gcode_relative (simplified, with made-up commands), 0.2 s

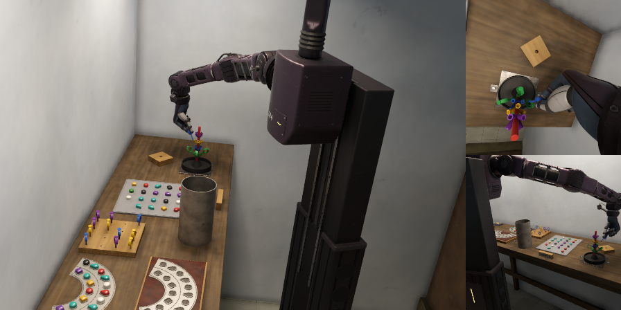R 189 -622 986, -54 47 -70, 41 -58 -71, 0, tips 12 33 105, 14 43 105, 6 36 58, -8 34 51, -18 34 46. Base. Camera 683 1199 1740, -32 -86 -41, -95 31 10

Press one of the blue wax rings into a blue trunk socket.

G91 G1 X-0.7 Y1.0 Z-0.8
